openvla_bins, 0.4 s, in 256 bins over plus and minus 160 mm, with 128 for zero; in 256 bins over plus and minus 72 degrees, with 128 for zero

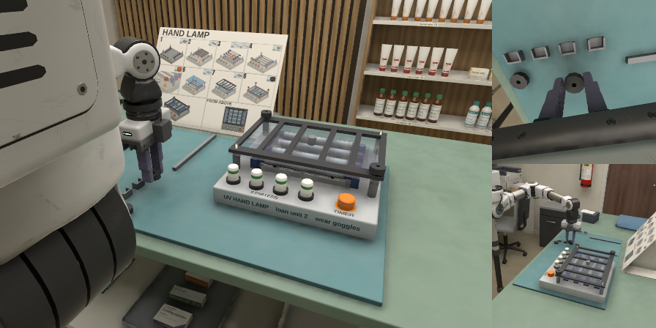R -189 16 678, 0 88 48, 31 -45 84, 27. Base. Camera 394, 1 -88 -48

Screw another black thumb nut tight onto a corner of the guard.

152 109 122 129 75 99 50 128 128 128
